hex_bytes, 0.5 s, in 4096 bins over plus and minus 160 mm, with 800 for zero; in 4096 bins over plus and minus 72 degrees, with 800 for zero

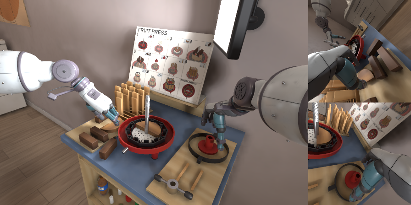R 238 404 532, 0 100 0, -17 0 99, 85, tips 21 -13 152, 22 130 153, 8 54 93. L -174 418 617, 20 91 36, -87 0 49, 40, tips 22 -16 153, 22 -99 155, 9 -54 93. Base. Camera 489, 2 47 88, 100 -5 0

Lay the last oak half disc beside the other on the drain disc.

8008008008008008004848008008008008008008008008007A580A8958147FD822A8E800800800800800800800800800800800800
